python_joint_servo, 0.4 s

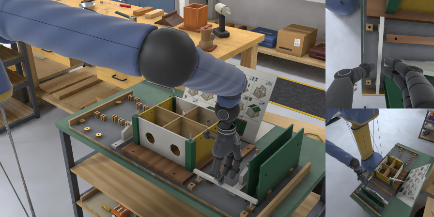R joints 78 74 -108 94 -58 -6 105, 625 -649 103, 4 1 -100, 100 9 4, 22, tips 0 -23 177, 15 21 178, -15 21 179. Torso joints 884. Base. Camera -241 -1312 968, 58 65 -49, 73 -68 -3
arm.servo_j([1.358, 1.285, -1.884, 1.644, -1.016, -0.109, 1.825])
arm.gripper.move(0.022)
arm.move_thumb(0.000, -0.023, 0.177)
arm.move_index(0.015, 0.021, 0.178)
arm.move_middle(-0.015, 0.021, 0.179)
torso.move(0.884)
base.move(0.000, 0.000, 0.000)

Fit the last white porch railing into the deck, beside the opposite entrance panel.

arm.servo_j([1.355, 1.285, -1.884, 1.645, -1.013, -0.112, 1.821])
arm.move_middle(-0.015, 0.021, 0.178)
